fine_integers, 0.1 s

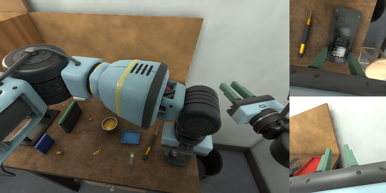R 580 -218 146, 94 34 0, 34 -94 0, 32. L 394 -67 20, 0 0 -100, -10 -100 0, 52. Base. Head 8 45. Camera 235 11 412, 70 10 -71, 14 -99 0
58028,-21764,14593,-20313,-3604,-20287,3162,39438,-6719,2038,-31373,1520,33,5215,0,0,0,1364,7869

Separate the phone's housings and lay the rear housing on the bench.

58029,-21764,14596,-20312,-3604,-20288,3162,39439,-6720,4538,-31368,1517,40,4217,-2,-1,0,1366,7866
